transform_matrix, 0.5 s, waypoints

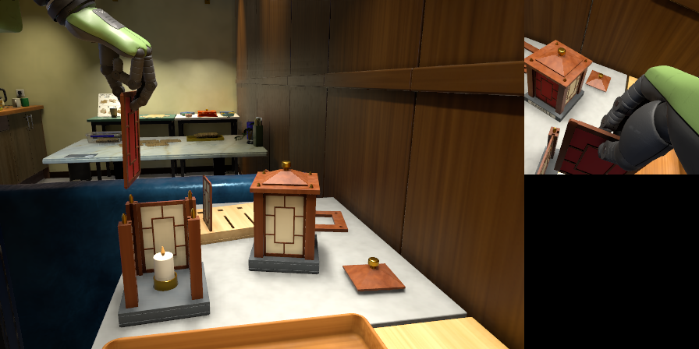R 467 -288 373, -3 22 -97, 100 -2 -4, 0, tips 15 37 124, 24 52 125, 6 53 125, -10 43 56. Base. Camera 648 -897 402, 4 97 -25, 100 -5 0
matrix: 0.026 0.999 -0.031 0.467 0.975 -0.018 0.222 -0.288 0.222 -0.036 -0.974 0.373; gripper: 0.000; thumb: 0.015 0.037 0.124; index: 0.024 0.052 0.125; middle: 0.006 0.053 0.125; ring: -0.010 0.043 0.056
base: 0.000 0.000 0.000

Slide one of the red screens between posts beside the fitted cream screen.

matrix: -0.175 0.984 -0.043 0.440 0.955 0.180 0.234 -0.270 0.238 -0.001 -0.971 0.376; thumb: 0.016 0.054 0.118; index: 0.022 0.044 0.122; middle: 0.006 0.046 0.122
